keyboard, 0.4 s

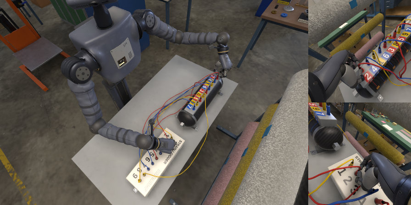R 15 887 265, 6 97 25, 99 -2 -16, 0, tips 18 36 104, 19 54 106, 6 45 62, -10 43 56, -22 42 51. L 354 790 671, -22 97 -13, -48 1 88, 3, tips 18 -34 106, 18 -60 108, 6 -44 71, -10 -41 62, -21 -39 58. Base. Camera 978, -6 85 52, 100 8 0

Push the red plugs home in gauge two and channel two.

L> a2 r3 z3 thumb 0 -1 -1 index 0 1 0 ring 0 1 4
